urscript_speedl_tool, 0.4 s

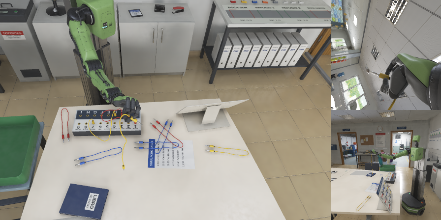R -69 765 563, 18 10 -98, 57 -82 3, 2, tips 18 34 106, 19 57 108, 7 46 63, -10 44 55. Base. Camera 1358, 6 77 63, 100 -8 0

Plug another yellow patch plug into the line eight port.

speedl(in_tool([0.000, -0.004, -0.001, 0.00, 0.00, 0.00]), a=5)
rq_move(255)
set_thumb([0.000, 0.000, 0.000])
set_index([0.000, 0.000, 0.000])
set_middle([0.000, 0.000, 0.000])
set_ring([0.000, 0.000, 0.000])
set_base([0.000, 0.000, 0.000])
